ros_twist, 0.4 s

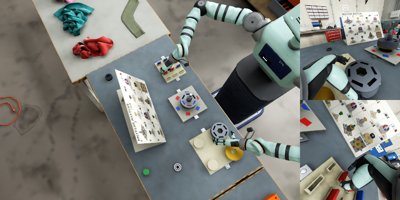R 561 -345 39, 0 -12 -99, 100 0 0, 22, tips 13 16 104, 13 63 106, 5 37 62. L 499 178 48, -11 -63 -77, -99 17 0, 81, tips 13 19 99, 18 -98 99, 3 -98 100. Base. Camera 930 186 1279, -14 -31 -94, -86 50 -4

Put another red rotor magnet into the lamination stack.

right_twist: {linear: {x: 0.001, y: 0.001, z: -0.003}, angular: {x: 0.00, y: 0.01, z: -0.02}}
right_gripper: {position: 0.022}
right_thumb: {thumb_x: 0.000, thumb_y: 0.000, thumb_z: 0.000}
right_index: {index_x: 0.000, index_y: 0.000, index_z: 0.000}
right_middle: {middle_x: 0.000, middle_y: 0.000, middle_z: 0.000}
left_twist: {linear: {x: 0.000, y: 0.000, z: 0.000}, angular: {x: 0.00, y: 0.00, z: 0.00}}
left_gripper: {position: 0.081}
left_thumb: {thumb_x: 0.000, thumb_y: 0.000, thumb_z: 0.000}
left_index: {index_x: 0.000, index_y: 0.000, index_z: 0.000}
left_middle: {middle_x: 0.000, middle_y: 0.000, middle_z: 0.000}
cmd_vel: {linear: {x: 0.000, y: 0.000}, angular: {z: 0.000}}
